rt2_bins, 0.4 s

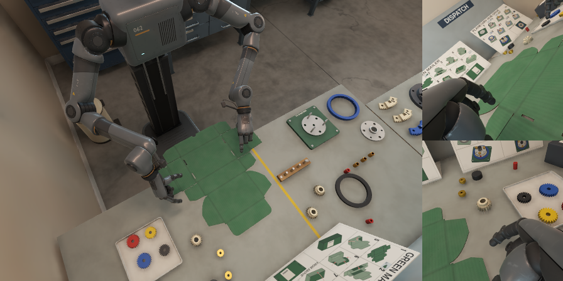R 625 -224 947, 13 68 -73, 72 -56 -40, 58, tips 17 -5 124, 28 97 125, 6 44 75, -13 40 67. L 584 139 915, 30 -11 -95, -84 45 -32, 61, tips 17 6 123, 28 -99 125, 6 -44 75, -13 -41 67. Base. Camera 929 -283 1892, -39 27 -88, 55 83 2

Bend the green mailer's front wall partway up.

0 139 123 138 150 130 121 101 128 128 128 128 128 128 128 128 128 128 128 128 126 125 131 153 107 80 92 128 128 128 128 128 128 128 128 128 128 128 128 128 128 128
